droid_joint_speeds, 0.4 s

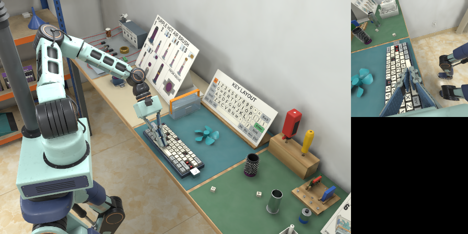R joints -99 75 -62 116 34 46 -90, 373 135 837, 24 -65 -72, -93 -36 1, 5. Torso joints 366. Base. Camera 198 -864 1838, 17 74 -65, 97 -22 0

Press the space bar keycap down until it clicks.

[0.02, 0.02, 0.03, -0.02, 0.01, -0.01, 0.01, 0.95, 0.000, 0.000, 0.000, 0.000]
